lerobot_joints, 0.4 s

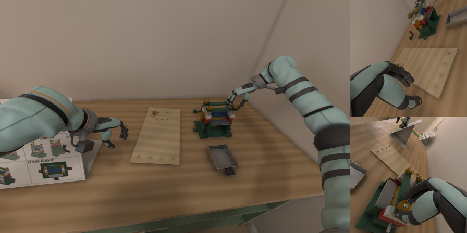R joints 64 74 -24 65 146 -115 -20, 550 -422 177, 1 0 -100, 41 91 0, 19, tips 13 22 104, 20 54 105, 5 54 105. L joints 75 56 -40 124 102 -99 69, 460 85 162, 0 0 -100, -76 65 0, 30, tips 12 -18 105, 20 -61 105, 5 -61 105. Torso joints 204. Base. Camera 175 -23 475, 75 -22 -63, -24 -97 4
{"right_j1.pos": 63.7, "right_j2.pos": 74.4, "right_j3.pos": -23.9, "right_j4.pos": 65.3, "right_j5.pos": 146.0, "right_j6.pos": -114.7, "right_j7.pos": -20.2, "right_grip.pos": 24, "right_thumb_x.pos": 13.0, "right_thumb_y.pos": 22.0, "right_thumb_z.pos": 104.4, "right_index_x.pos": 20.0, "right_index_y.pos": 53.5, "right_index_z.pos": 105.2, "right_middle_x.pos": 5.3, "right_middle_y.pos": 54.1, "right_middle_z.pos": 105.1, "left_j1.pos": 74.6, "left_j2.pos": 56.2, "left_j3.pos": -39.8, "left_j4.pos": 124.5, "left_j5.pos": 101.6, "left_j6.pos": -99.5, "left_j7.pos": 69.2, "left_grip.pos": 37, "left_thumb_x.pos": 12.2, "left_thumb_y.pos": -17.9, "left_thumb_z.pos": 104.8, "left_index_x.pos": 20.4, "left_index_y.pos": -60.8, "left_index_z.pos": 105.1, "left_middle_x.pos": 5.1, "left_middle_y.pos": -60.6, "left_middle_z.pos": 105.4, "t1.pos": 203.5, "forward.pos": 0.0, "left.pos": 0.0, "turn_left.pos": 0.0}

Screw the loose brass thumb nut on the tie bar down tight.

{"right_j1.pos": 56.1, "right_j2.pos": 80.3, "right_j3.pos": -21.6, "right_j4.pos": 77.5, "right_j5.pos": 133.9, "right_j6.pos": -96.3, "right_j7.pos": -6.9, "right_grip.pos": 1, "right_thumb_x.pos": 16.9, "right_thumb_y.pos": 55.1, "right_thumb_z.pos": 89.5, "right_index_x.pos": 17.8, "right_index_y.pos": 37.8, "right_index_z.pos": 99.5, "right_middle_x.pos": 4.4, "right_middle_y.pos": 38.8, "right_middle_z.pos": 97.8, "left_j1.pos": 74.6, "left_j2.pos": 56.1, "left_j3.pos": -39.8, "left_j4.pos": 124.4, "left_j5.pos": 101.5, "left_j6.pos": -99.5, "left_j7.pos": 69.2, "left_grip.pos": 37, "left_thumb_x.pos": 12.3, "left_thumb_y.pos": -18.6, "left_thumb_z.pos": 104.8, "left_index_x.pos": 20.4, "left_index_y.pos": -60.8, "left_index_z.pos": 105.1, "left_middle_x.pos": 5.0, "left_middle_y.pos": -60.1, "left_middle_z.pos": 105.4, "t1.pos": 203.5, "forward.pos": -0.1, "left.pos": -0.1, "turn_left.pos": 0.0}
